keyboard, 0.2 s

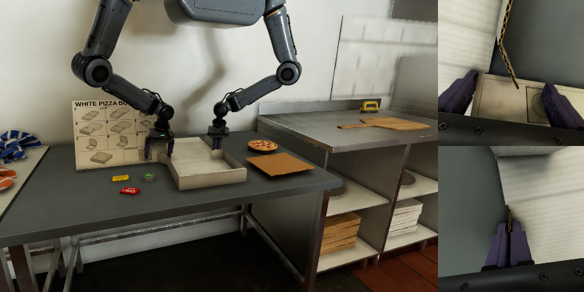R -4 445 1281, -8 100 -3, -93 -9 -36, 8. L -269 430 1147, -18 98 2, -89 -15 -43, 94. Base. Camera 461, 1 31 95, 100 -2 0

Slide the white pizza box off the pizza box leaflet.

R> x8 L> x1
